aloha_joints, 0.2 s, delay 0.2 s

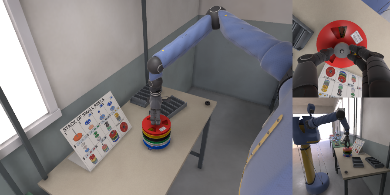R joints 104 41 -120 112 -66 2 44, 698 -228 185, 0 1 -100, -42 91 2, 41, tips 0 -32 176, 15 32 177, -15 30 178. Torso joints 840. Base. Camera 208 611 1040, 45 -68 -58, -85 -52 -4
[1.811, 0.709, -2.095, 1.955, -1.156, 0.039, 0.769, 0.27, 0.000, -0.032, 0.176, 0.015, 0.032, 0.177, -0.015, 0.030, 0.178, 0.840, 0.000, 0.000, 0.000]

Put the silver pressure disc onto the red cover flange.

[1.796, 0.708, -2.098, 1.948, -1.147, 0.026, 0.763, 0.17, 0.000, -0.020, 0.173, 0.015, 0.022, 0.175, -0.015, 0.021, 0.175, 0.840, 0.000, 0.000, 0.000]
